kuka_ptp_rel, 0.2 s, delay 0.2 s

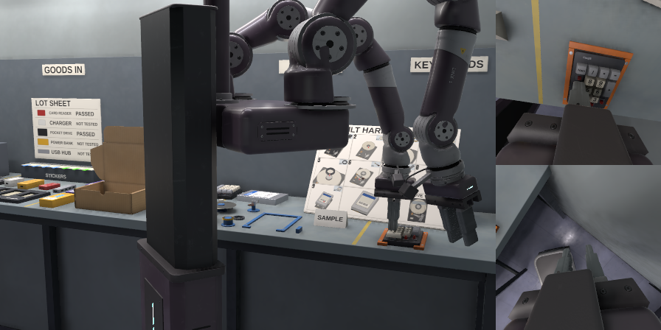R joints 20 29 54 107 -1 -29 -18, 339 -287 948, 30 -10 -95, -3 -100 9, 28. L joints -26 58 34 69 0 20 66, 431 6 889, -2 1 -100, 64 -77 -2, 0. Torso joints 889. Base. Camera -491 -983 1245, 45 88 -15, 89 -46 0

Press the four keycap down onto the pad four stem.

R: PTP_REL {A1 -0.07, A2 0.08, A3 -0.15, A4 -0.14, A5 0.07, A6 0.28, A7 0.00}
L: PTP_REL {A1 -0.05, A2 1.18, A3 -0.30, A4 -0.96, A5 0.07, A6 0.14, A7 -0.01}
L: GRIP(0.3)
